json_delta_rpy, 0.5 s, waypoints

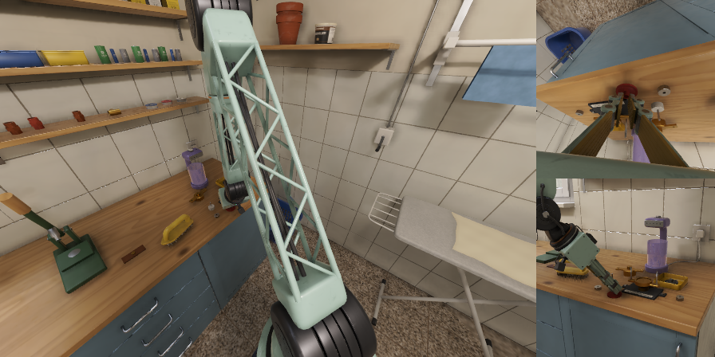R 642 -280 36, 57 -26 -78, 42 91 0, 12. Base. Camera 35 142 713, 51 -63 -58, -78 -63 0

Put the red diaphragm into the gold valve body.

{"arm": {"position": {"x": 17.4, "y": -16.0, "z": 90.1}, "grip": 0.00}}
